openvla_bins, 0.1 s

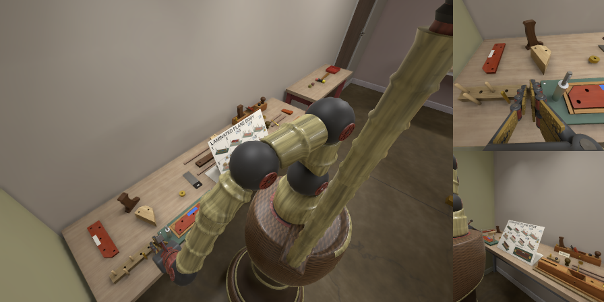R -294 379 846, -60 6 80, 68 -49 55, 6. Base. Camera 914, 2 -72 -69

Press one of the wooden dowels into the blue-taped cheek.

128 128 128 128 128 128 0 128 128 128
